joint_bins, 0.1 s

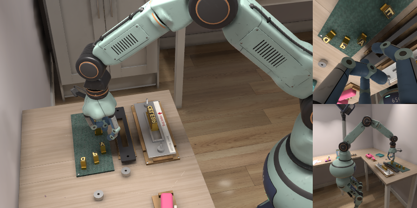R joints 6 35 87 1 50 143, 538 -59 82, -1 0 -100, -87 -50 1, 33, tips 0 28 103, 20 11 147, -20 12 147. Torso joints 263. Base. Camera 320 775 922, 6 -76 -65, -100 -7 0

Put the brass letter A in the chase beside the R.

127 130 125 128 129 136 60 128 128 128 128 128 128 128 128 128 128 128 128 128
